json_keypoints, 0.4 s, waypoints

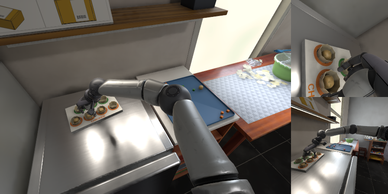R 612 62 44, 0 0 -100, 62 78 0, 35, tips 13 6 105, 12 72 106, 6 36 63, -9 34 55. Base. Camera 127 -32 562, 65 -27 -71, -38 -92 0
{"arm": {"points": [611.8, 62.5, 163.5, 594.5, 40.6, 43.6, 628.9, 84.0, 43.5], "thumb": [12.8, 6.0, 104.9], "index": [12.3, 71.7, 105.6], "middle": [5.6, 36.2, 62.5], "ring": [-8.9, 34.1, 55.3]}, "base": [0.0, 0.0, 0.000]}

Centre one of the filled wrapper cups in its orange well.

{"arm": {"points": [611.4, 62.6, 152.6, 598.6, 46.3, 32.6, 624.2, 78.6, 32.5], "thumb": [12.8, 13.8, 104.5], "index": [12.3, 63.1, 105.7], "middle": [5.6, 36.2, 62.6], "ring": [-8.9, 33.9, 54.6]}, "base": [-0.1, 0.0, 0.000]}
